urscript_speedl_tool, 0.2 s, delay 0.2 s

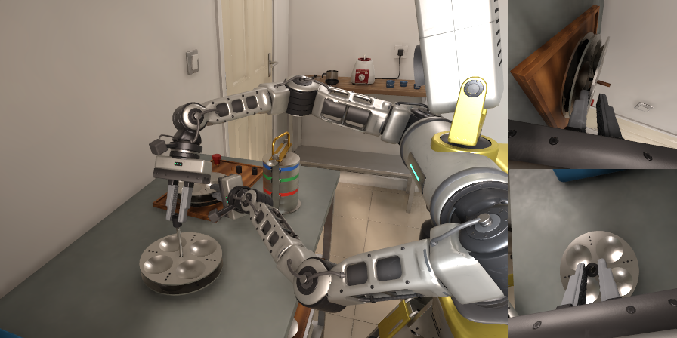R -172 422 673, -14 87 -48, -96 0 29, 17. L -122 515 950, -57 24 79, -14 -97 19, 14. Base. Camera 581, -1 43 90, 100 2 0

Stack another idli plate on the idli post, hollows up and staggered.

speedl(in_tool([0.000, 0.000, 0.000, 0.00, 0.00, 0.00]), a=5) # right
rq_move(255) # right
speedl(in_tool([0.000, 0.000, 0.000, 0.00, 0.00, 0.00]), a=5) # left
rq_move(223) # left
set_base([0.000, 0.000, 0.00])
